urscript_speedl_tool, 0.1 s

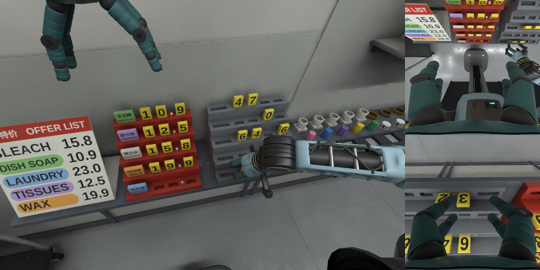R 144 518 305, -9 92 38, -98 -1 -20, 59, tips 18 -38 131, 19 37 131, -19 37 131, -19 -37 131. L -140 132 266, 0 100 0, 98 0 20, 112, tips 19 66 131, 19 -66 131, -19 -66 131, -19 66 131. Base. Head -11 49. Camera 1421, 0 75 66, 100 0 0

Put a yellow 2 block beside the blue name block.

speedl(in_tool([-0.004, -0.190, 0.017, 0.00, 0.00, 0.00]), a=5) # right
rq_move(119) # right
set_thumb([0.000, 0.000, 0.000]) # right
set_index([0.000, 0.000, 0.000]) # right
set_middle([0.000, 0.000, 0.000]) # right
set_ring([0.000, 0.000, 0.000]) # right
speedl(in_tool([-0.001, 0.004, 0.000, 0.00, 0.00, 0.00]), a=5) # left
rq_move(0) # left
set_thumb([0.000, 0.000, 0.000]) # left
set_index([0.000, 0.000, 0.000]) # left
set_middle([0.000, 0.000, 0.000]) # left
set_ring([0.000, 0.000, 0.000]) # left
set_base([0.000, 0.000, 0.00])
set_head([0.00, 0.00])
